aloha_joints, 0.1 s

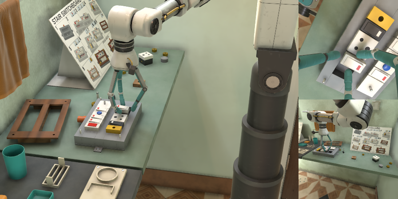R joints 44 40 -77 121 50 -91 74, 428 -110 66, 2 0 -100, 100 3 2, 35, tips 0 -24 200, 21 12 199, -21 12 199. Torso joints 519. Base. Camera 88 1057 779, 19 -85 -49, -98 -21 -1
[0.769, 0.705, -1.345, 2.105, 0.876, -1.592, 1.293, 0.20, 0.000, -0.024, 0.200, 0.021, 0.012, 0.199, -0.021, 0.012, 0.199, 0.519, 0.000, 0.000, 0.000]

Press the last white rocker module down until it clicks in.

[0.789, 0.707, -1.321, 2.113, 0.926, -1.615, 1.286, 0.20, 0.000, -0.023, 0.199, 0.021, 0.012, 0.199, -0.021, 0.012, 0.199, 0.519, 0.000, 0.000, 0.000]
